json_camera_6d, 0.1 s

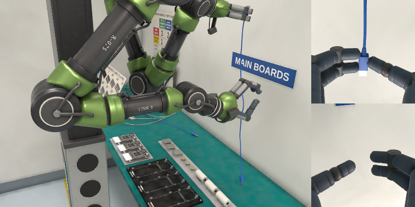R 310 -25 845, 92 -31 25, -18 -88 -44, 21, tips 0 -20 129, 12 18 131, -12 19 131. L 307 -298 941, 95 11 30, -24 -37 90, 9, tips 0 14 129, 12 -12 130, -12 -12 131. Base. Camera 1557, 0 -93 -38
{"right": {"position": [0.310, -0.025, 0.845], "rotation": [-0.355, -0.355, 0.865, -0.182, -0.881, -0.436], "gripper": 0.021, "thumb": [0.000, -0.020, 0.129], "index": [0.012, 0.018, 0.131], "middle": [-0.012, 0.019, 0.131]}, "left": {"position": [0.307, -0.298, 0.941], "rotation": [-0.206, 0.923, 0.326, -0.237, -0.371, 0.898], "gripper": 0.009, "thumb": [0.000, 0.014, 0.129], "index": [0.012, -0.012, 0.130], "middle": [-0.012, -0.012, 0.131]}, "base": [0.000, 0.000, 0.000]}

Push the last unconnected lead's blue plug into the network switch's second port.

{"right": {"position": [0.311, -0.024, 0.844], "rotation": [-0.355, -0.353, 0.866, -0.184, -0.882, -0.434], "gripper": 0.021, "thumb": [0.000, -0.020, 0.129], "index": [0.012, 0.018, 0.131], "middle": [-0.012, 0.019, 0.131]}, "left": {"position": [0.308, -0.298, 0.940], "rotation": [-0.206, 0.923, 0.325, -0.237, -0.369, 0.898], "gripper": 0.000, "thumb": [0.000, 0.009, 0.127], "index": [0.012, -0.007, 0.127], "middle": [-0.012, -0.009, 0.129]}, "base": [0.000, 0.017, 0.000]}
